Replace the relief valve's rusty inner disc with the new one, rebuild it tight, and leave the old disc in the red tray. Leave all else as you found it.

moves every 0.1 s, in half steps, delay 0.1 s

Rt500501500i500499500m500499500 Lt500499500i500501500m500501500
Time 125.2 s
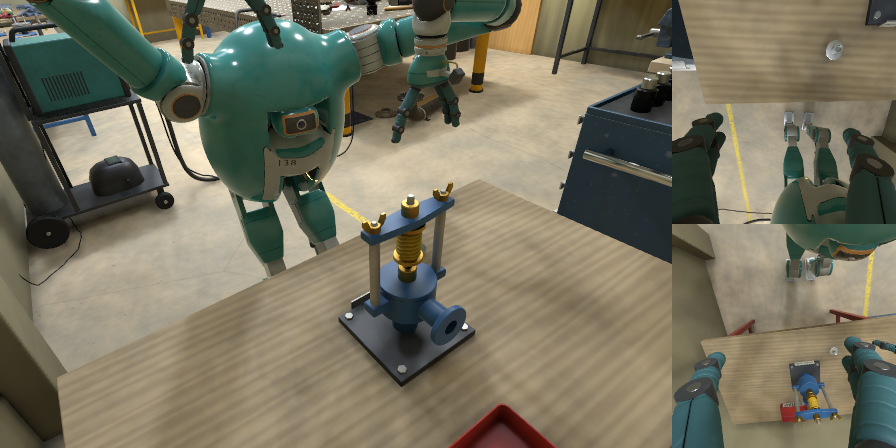C534 R458530431501600500586499550126t500425646i512574647m488574647e389499433 L543579458500600499414500450126t500575645i512426647m488426647e592534514

R484506493505504493500t500509500i500491500m500491500 L500498498t500491500i500509500m500509500
R458514481513510479500t500512500i500488500m500488500 L499496496t500488500i500512500m500512500
R425524467520516466500t500511499i500489499m500489499 L497494492500502500500t500489500i500511500m500511500
R403532457527522457500t500508499i500490499m500490499 L496492491t500492500i500511500m500511500
R394536452530524452500t500506500i500489500m500489500 L498492490500502500500t500494500i500511500m500511500
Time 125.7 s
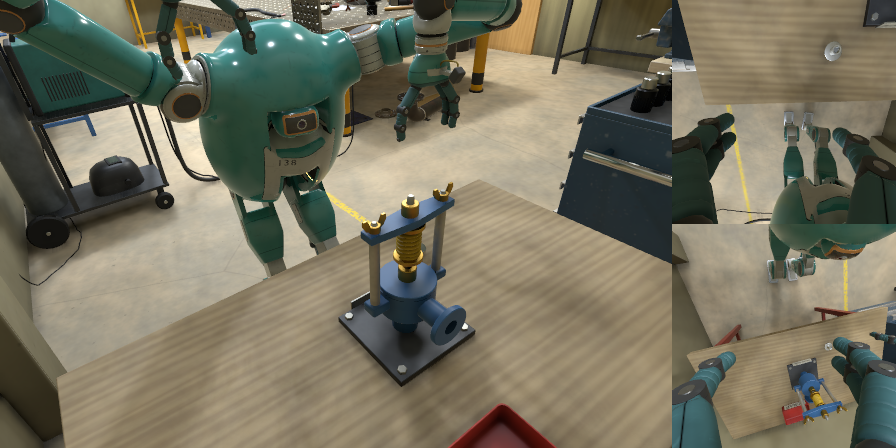C534 R447533427519598510588478541105t500438646i512560647m488560647e375509430 L543579457500600499413499450106t500562646i512439647m488439647e592534513

R391538451531524450500t500506500i500488500m500488500 L498490490500504500500t500494500i500511500m500511500
R393540450533526447500t500506500i500488500m500488500 L498490488t500494500i500511500m500511500
R395546448540530440500t500507500i500488500m500488500e420682543 L497488486502504500500t500493500i500511500m500511500
R407546448539524434500t500508500i500488500m500488500e437654566 L497486484502504500500t500492500i500511500m500511500
R445540457525502438500t500509500i500488500m500488500e467610551 L497484482500504500500t500492500i500512500m500512500
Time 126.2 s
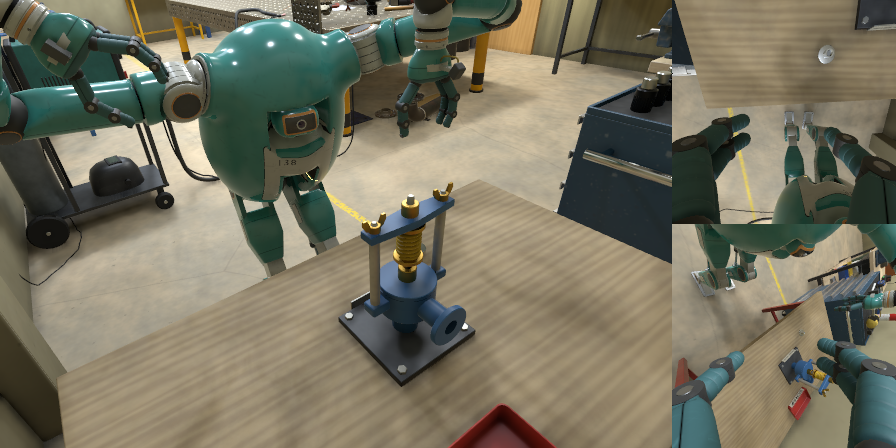C534 R420544413569567527569427505077t500448646i512542647m488542647e346554433 L542575454500600500412500453079t500552646i512456647m488456647e591533510

R488530470506472446500t500509500i500488500m500488500e504572501 L499484482500504500500t500491500i500512500m500512500
R522522478485444452500t500509500i500495500m500495500e533538455 L501486482500506500500t500491500i500511500m500511500
R540512483470430457500t500509500i500495500m500495500 L498480480500506500500t500491500i500505500m500505500
R547510489469434465500t500512500i500496500m500496500 L499484482500506500500t500489500i500504500m500504500
R550508493472442471500t500501500i500499500m500499500 L497488486i500501499m500501499
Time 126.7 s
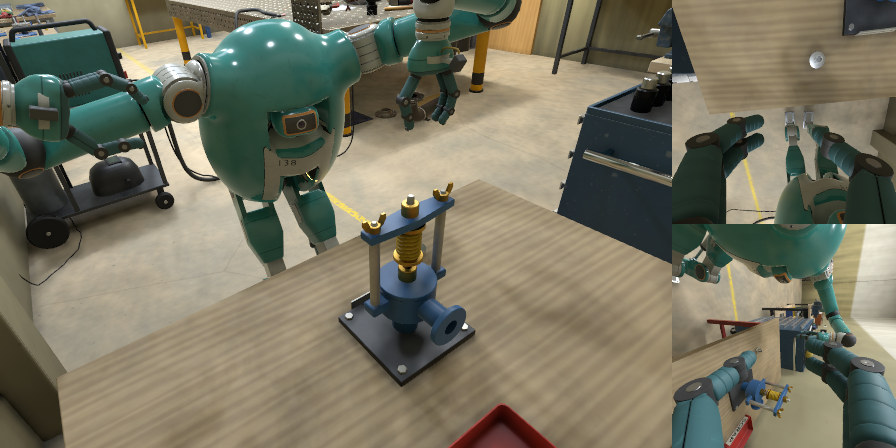C534 R421550407575534557522406527051t500462646i512530647m488530647e347571431 L542571449500600500410500457051t500539646i512470647m488470647e588532505

R550506495475448472500t500507499i500492499m500492499e554472437 L498488488500504500500t500493498i500507498m500507498
R552506497477452474500t500505500i500499500m500499500e563490436 L498488488500504500500t500495500i500501500m500501500
R552506497477454476500e565492441 L497490486500504500500t500493499i500504500m500504500
R553504499477456476500e569490443 L498490488500504500500t500498501i500498501m500498501
R545502500482462479500t500501500 L500492490500504500500
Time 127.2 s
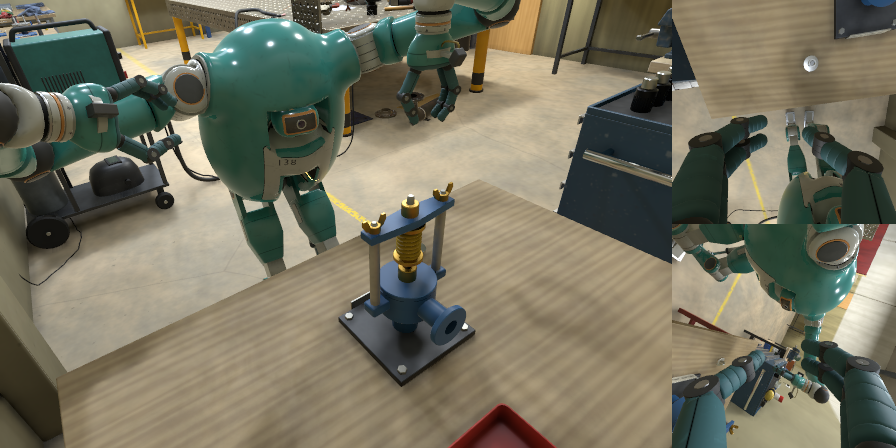C534 R436551407547535581477416550040t500470646i512527647m488527647e366564412 L541568445500600501408500461036t500527645i512475646m488475646e586531501

R536502499487470484500e554502464 L501492492t500502500
R530500499487476486500e535476477 L499492494498502500500
R529500501488478488500e522452486 L497494494e496490499
R527502501490478488500e518440489 L499494494500502500500e496488499
R526502499490478488500e521434492 L499494494e496492499
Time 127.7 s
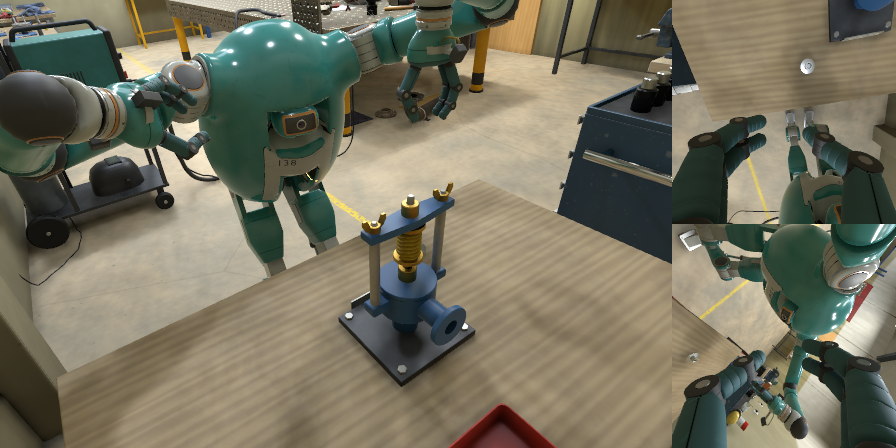C534 R444551407532539586455426550040t500471646i512527647m488527647e376560406 L541566443500600500407500463039t500529645i512473647m488473647e585530500

R526502497490478488500e525432491 L499496494500502500500e497498496
R526502499490478488500e528430495 L499496494500502500500e495494495
R526502499490478488500e532430496 L499494494500502500500e498494500
R526504499490478488500e536432497 L499494496500502500500e495494497
R527502501490478488500e539432501 L499496496500502500500e497498496
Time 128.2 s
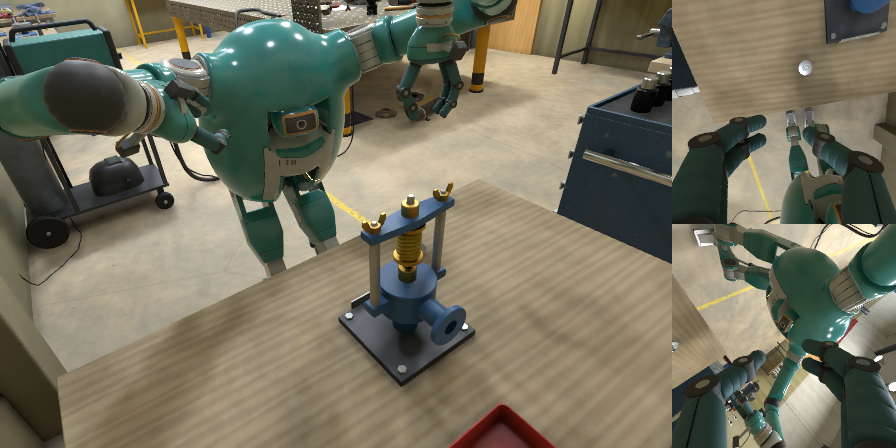C534 R451552407517545588435438544040t500471646i512527647m488527647e385539403 L540564442500600500406500465039t500529645i512473647m488473647e584528499

R527502501490478488500e541434503 L499496494500502500500e495494497
R526502499488478488500e546436506 L499494494500502500500
R526502499488478488500e548440507 L499494494
R533502500487472484500e563434511 L499494492500502500500
R543502500482464481500e582424517 L498490490500504500500e493486497
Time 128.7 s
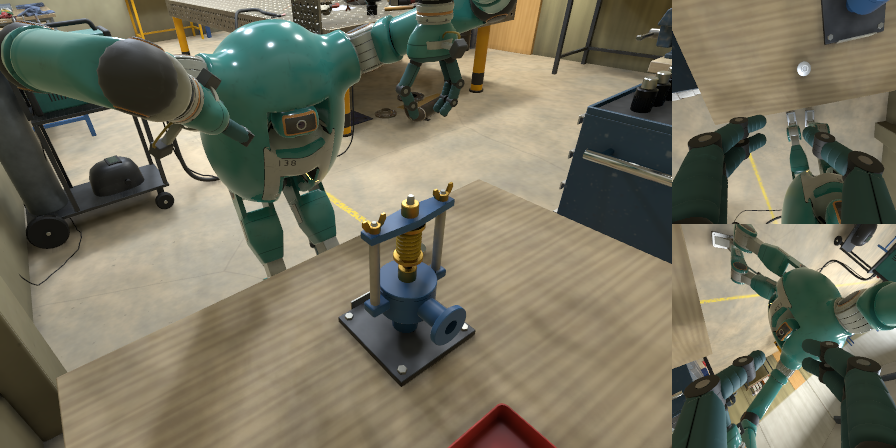C534 R457552407505552585421450535040t500471646i512528647m488527647e395525404 L540563440500600500406500466039t500529645i512473647m488473647e583527498

R549502501480458477500e591432520 L500492490500504500500e491486498
R553502502477452476500e586454517 L500490490e491488498
R567504502472440469500e588472514 L497488486498504500500e491488494
R584502503464428460500e588480516 L497486484e490482492
R592504503461420456500e581482520 L499486484500504500500
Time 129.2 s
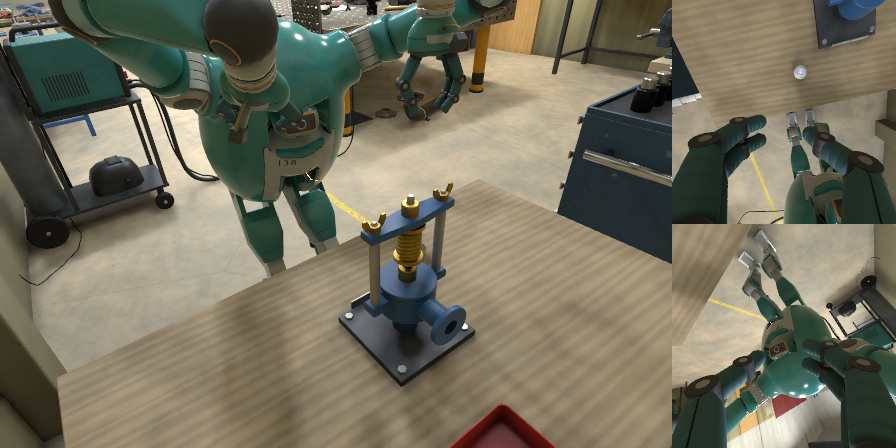C534 R473553407483571569403476501040t500471646i512528647m488528647e418511409 L540560437500600500405500470040t500529645i512473647m488473647e581524497

R591504506461418456500e567482524 L499486486
R589504506463418456500e552480527 L498488488500504500500
R587504507463420456500 L496490491e491488498
R584502505463422456500 L498490490e490480502
R580504504464426458500 L499494492500502498500e489484498
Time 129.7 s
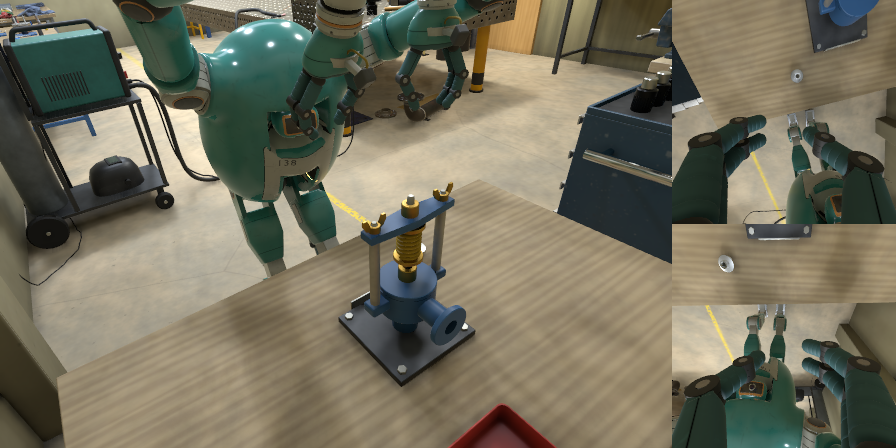C534 R497555407482595524424502434040t500471646i512528647m488528647e435505415 L539557434500600500404500472040t500529645i512473647m488473647e578521494

R565504502472438467500 L499496494e494492499
R545502502479456475500 L499496494500502500500
R525502502489476486500
hold
hold
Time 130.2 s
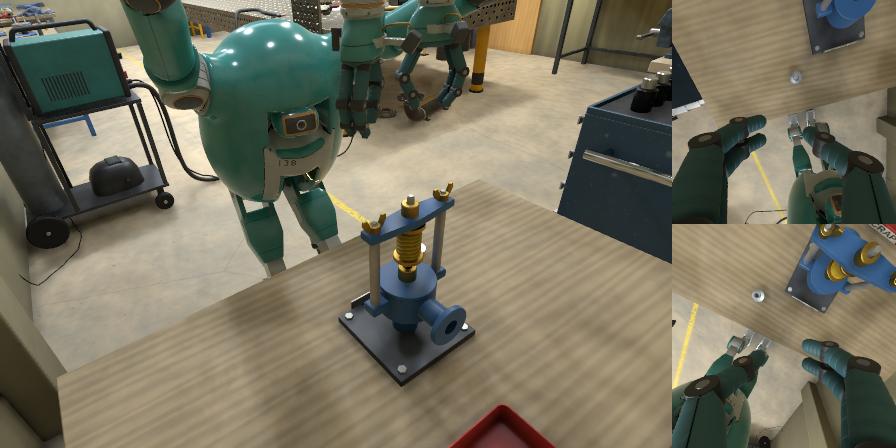C534 R510556407500600500459500409040t500471646i512528647m488528647e436503417 L539556432500600500404500474040t500529645i512473647m488473647e576519494

hold
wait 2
B504497501
B512491503
B520483505
B528477507
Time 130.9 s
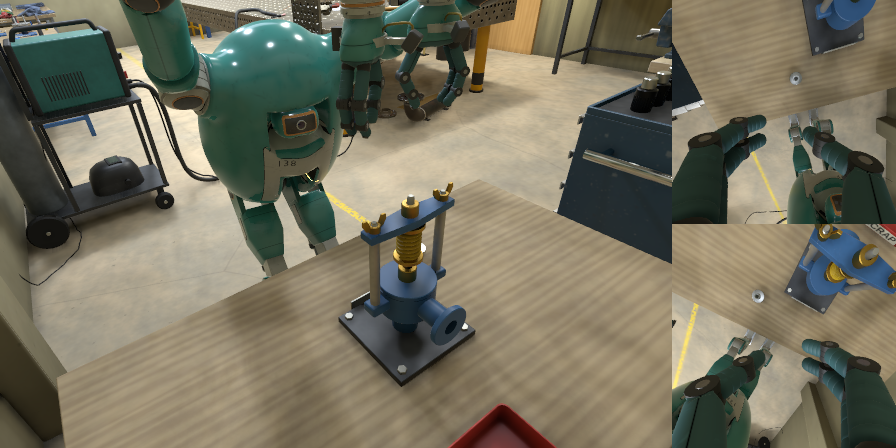C534 R510555406500600500459500409040t500471646i512528647m488528647e436503414 L539555431500600500404500473040t500529645i512473647m488473647e576519492

B534473508
B539469509
B542467510
R500500498 B544466511
B543466511
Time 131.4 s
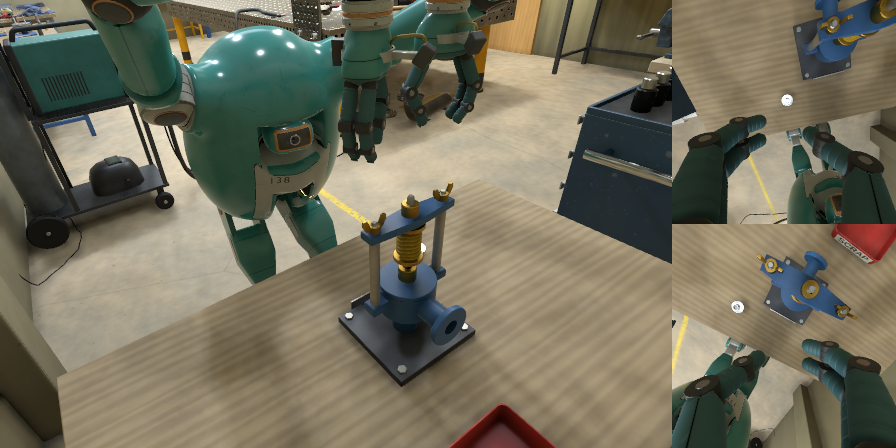C534 R511556383500600500462500408040t500471646i512528647m488528647e436503390 L539556409500600500405500470040t500529645i512473647m488473647e573519472

B540468510
B535472509
B530476507
B524481506
B516487504
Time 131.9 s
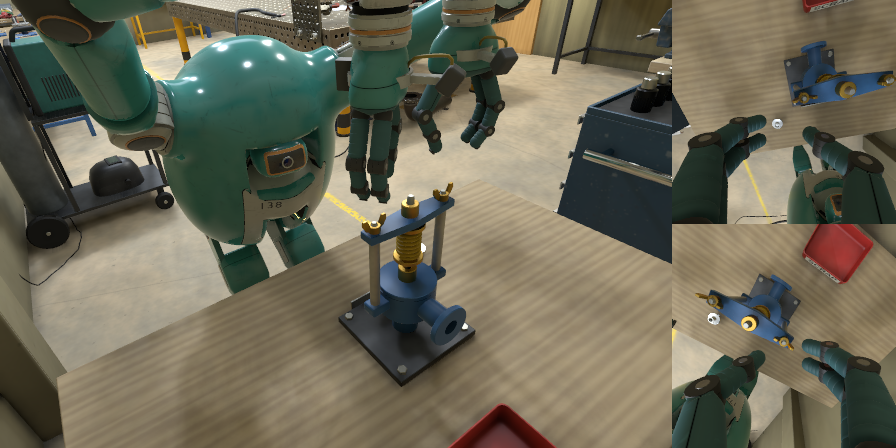C534 R512556357500600500465500406040t500471646i512528647m488528647e438503360 L539556384500600500406500467040t500529645i512473647m488473647e572519447

B508494502
hold
hold
hold
hold
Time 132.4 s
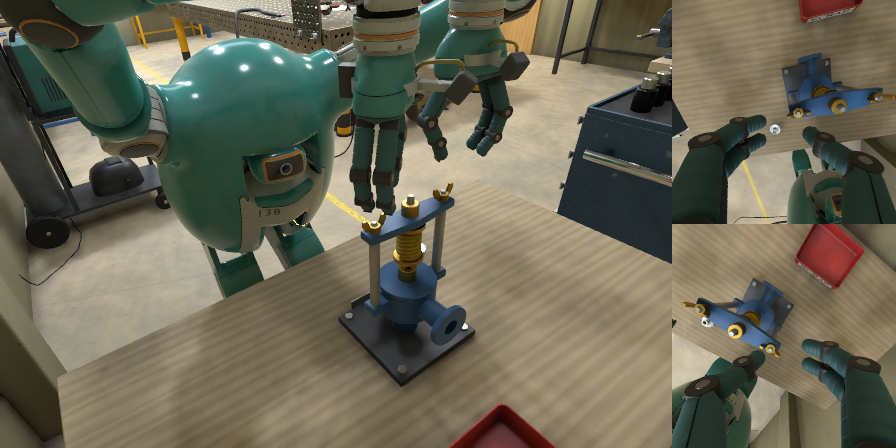C534 R513555354500600500466500406040t500471646i512528647m488528647e438503358 L540556381500600500406500466040t500529645i512473647m488473647e572519445

hold
hold
hold
R497532496 L491530508
R494564491 L484558513500502500500
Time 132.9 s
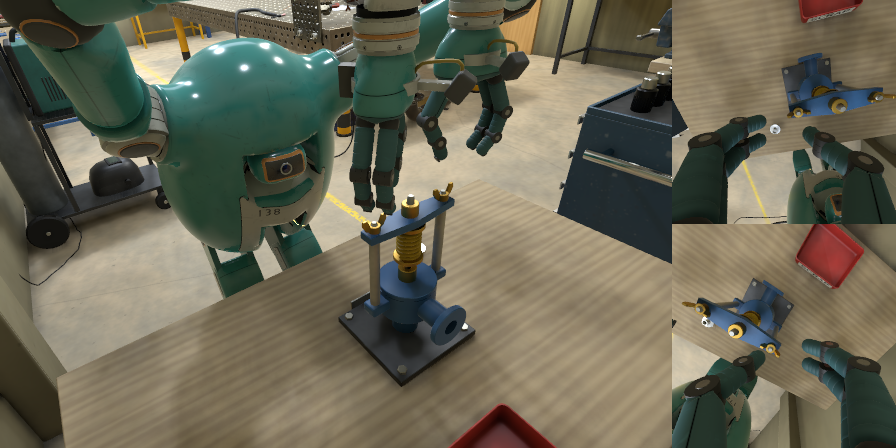C534 R513556354500600500466500406040t500471646i512528647m488528647e438503358 L539556381500600500406500466040t500529645i512473647m488473647e572519445

R494572491 L488568510
R498558498 L494556503
R500534510 L497534492
R499512518 L499510482
R494500525e496486509 L504500475
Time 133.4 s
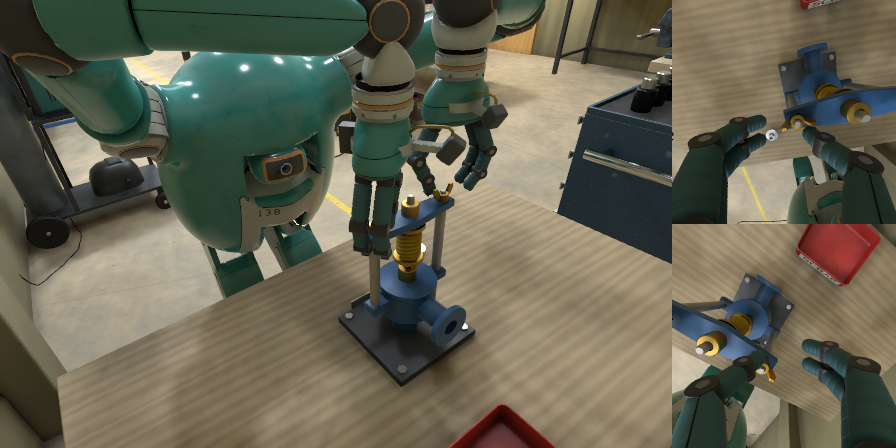C534 R512570354500600500466500406039t500472645i512528647m488528647e437508353 L537570382500600500406500467040t500529645i512473647m488473647e575524446

R485498531500500500500 L513500473
R471498528 L528500477
R458500514t500497501 L540500485t500499500
R457500489 L542498507
R466498470 L536498528t500496500
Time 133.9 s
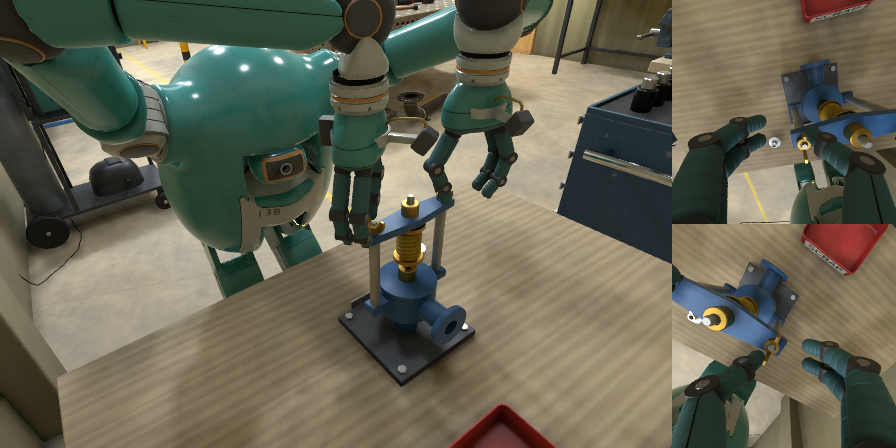C534 R505570359500600500466500406041t500469646i512528647m488528647e432505354 L543570376500600500406500467042t500532646i512473647m488473647e574526443

R488500457 L518500541e520494543
R510500455t500503499 L496500547t500495499
R531500468t500504499 L474500537t500496499
R544500486t500504499 L459500522
R547498510t500504499 L455500496
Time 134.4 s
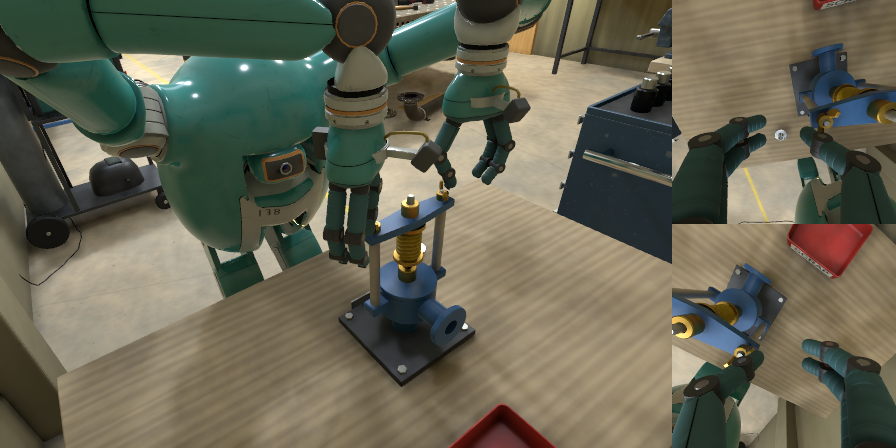C534 R506570350500600500466500406040t500471646i512528647m488528647e430508352 L543569386500600500406500466036t500526645i512473647m488473647e578525451

R536498532 L461500477t500502501
R515498546t500499500e513486516 L479500461t500504501
R493500548t500496501e494480513 L498500454t500505501
R470500536t500495501 L521500462t500505501
R457500518t500494501 L540500474t500504501
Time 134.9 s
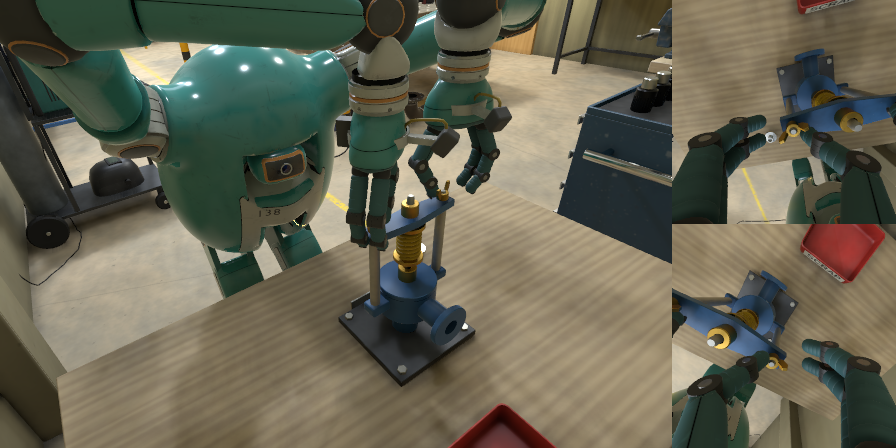C534 R511570358500600500466500406036t500475645i512528647m488528647e436506355 L537569378500600501406500467038t500528645i512473647m488473647e573524443

R454500492t500496501 L546500498t500502500
R464498470 L542500519
R486500458 L525500536t500497499
R510500455t500503500 L506500546t500495499
R531500468t500504499 L484500546t500494499e512492532
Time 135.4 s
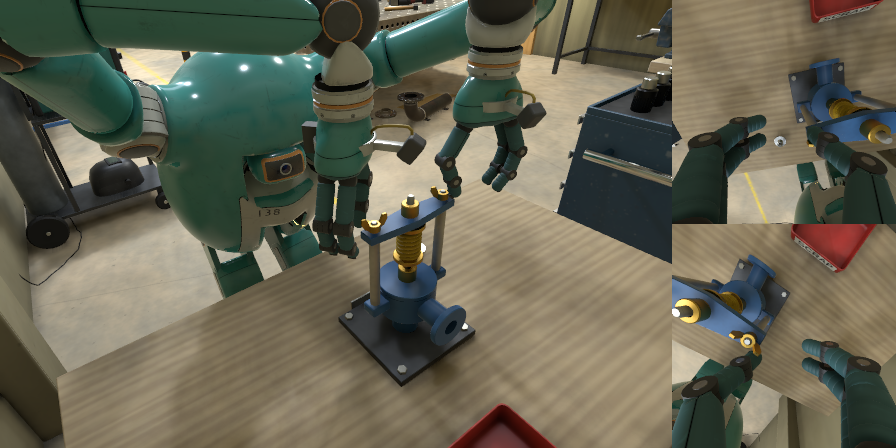C534 R503570352500600500466500406044t500467646i512528647m488528647e428506352 L546569381500600500406500466043t500533646i512473647m488473647e576526447

R544498486t500505499 L465500533t500496500e503490516
R545498510t500504499 L455500510t500498500e492492491
R536500532 L455500486e483492473
R516500544 L470500467t500502500
R493500548t500497501 L488500455t500504501
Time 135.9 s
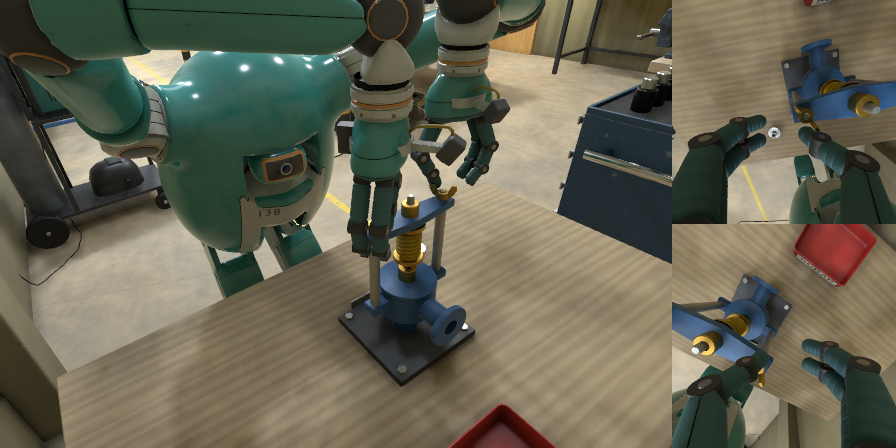C534 R512570354500600500466500406035t500475644i512528647m488528647e437508354 L537569383500600500406500467035t500525645i512473647m488473647e575524446

R472498538t500496501e472480505 L512498457t500505501
R457500520t500495501 L533498468t500505501
R455500496t500496501 L545500488
R462500472 L544502508
R484500458 L534500528
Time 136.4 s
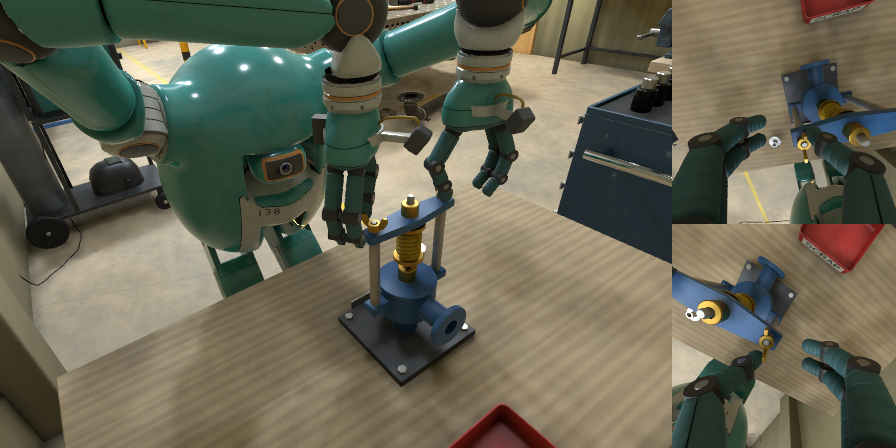C534 R504570357500600500466500406042t500468646i512528647m488528647e430505354 L543569377500600500406500467043t500533646i512473647m488473647e573525443

R506500454t500503500 L516500544t500496499
R530500466t500504499 L494500546t500495499
R544500486t500505499 L473500540t500495499
R545500510t500504499 L459500520
R538498530e536492518 L453500498
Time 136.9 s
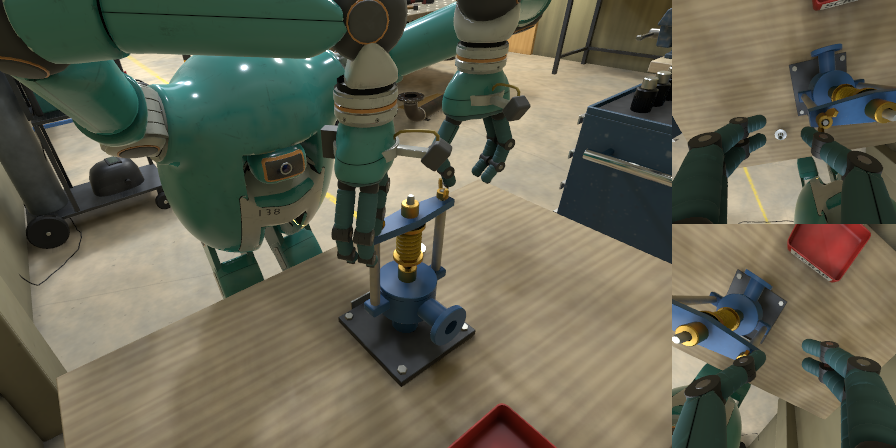C534 R509570349500600500466500406038t500472645i512528647m488528647e433508352 L543569386500600500406500466037t500526645i512473647m488473647e578525451

R518498543e515484518 L461500475t500502501
R495500550 L476498460t500504501
R470500538t500496501 L502500455t500505501
R457500520t500495501 L523500461t500505501
R455500496t500496501 L541500478
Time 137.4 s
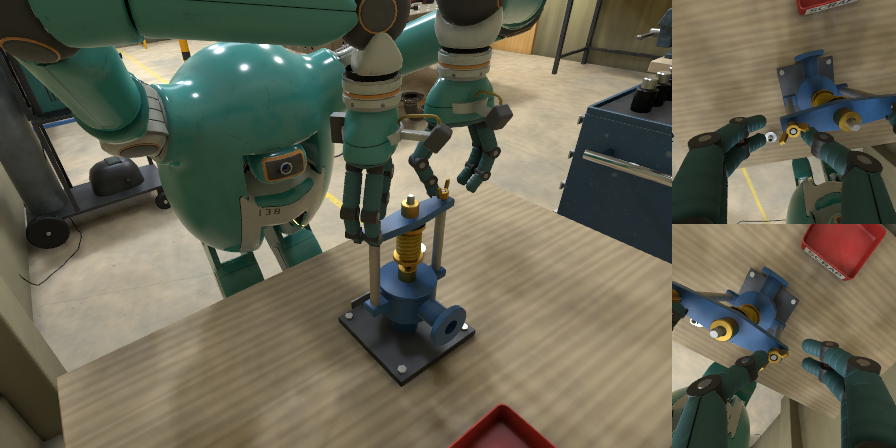C534 R509569359500600500465500406038t500472645i512528647m488528647e435506355 L538569378500600501406500467039t500529645i512473647m488473647e573524443

R460500473t500498500 L546500498
R482500459t500501500 L540500521e519498535
R506500454 L525500538t500496500
R528500464t500504499 L504500546t500495499
R544498484t500505499e542504509 L482500546t500495499
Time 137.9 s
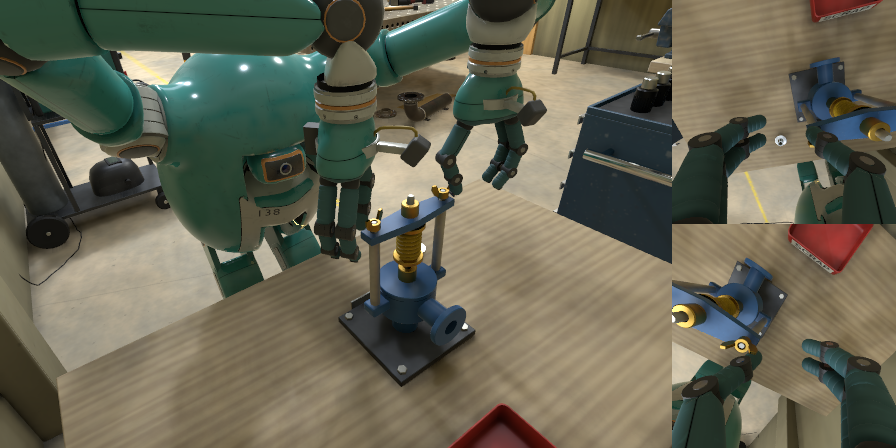C534 R504569350500600500466500406043t500467646i512528647m488528647e428507352 L547569381500600500406500466042t500532646i512473647m488473647e576525448

R546498508t500504499e546498516 L463500529t500497499
R540498529t500502500 L453500509t500499500
R518500543 L456500484
R497500549t500498501 L469500465t500503501
R477500539t500496501 L490500459t500504501
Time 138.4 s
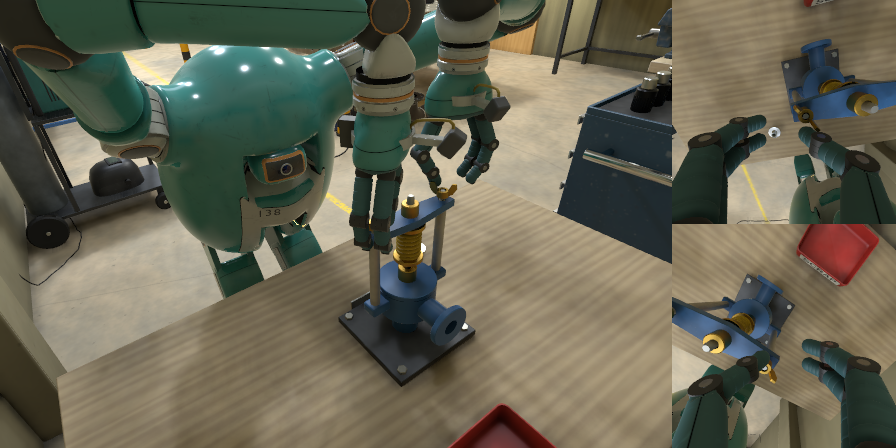C534 R512569355500600500466500406035t500476645i512528647m488528647e437507354 L538568384500600500406500467035t500525645i512473647m488473647e576524448

R465500521t500497501 L509500462t500505501
R466500502t500498500 L519500472t500504501
R479502494 L520502486
R500502502 L500502500t500500499
R521504514t500504500i500496500m500496500 L479504508t500495500i500505500m500505500e496490501
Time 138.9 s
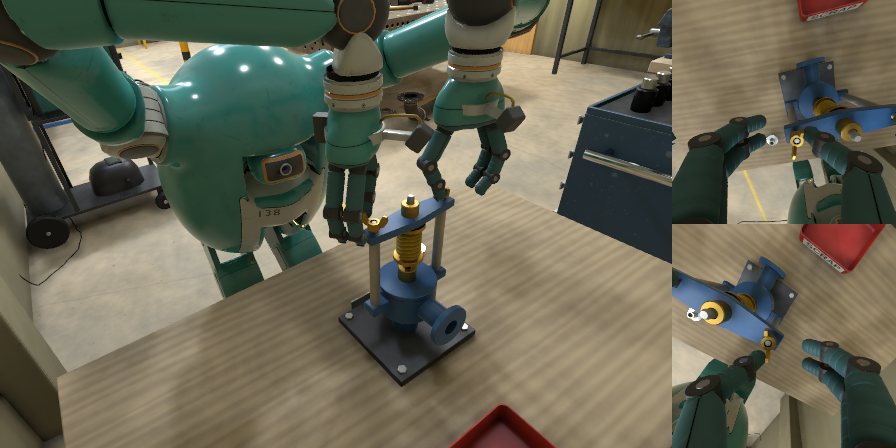C534 R506569359500600500466500406039t500471645i512528647m488528647e431505354 L539569377500600500406500467040t500530646i512473647m488473647e573525442

R528506517t500505500i500495500m500495500 L471506509t500494500
R521508514t500505500i500495500m500495500 L475508507t500495500i500506500m500506500
R512506508t500501500i500499500m500499500 L485506505t500497499i500502499m500502499
Rt500506498i500495499m500495499 Lt500491497i500507498m500507498
Rt500502500i500498500m500498500 Lt500497499i500502499m500502499
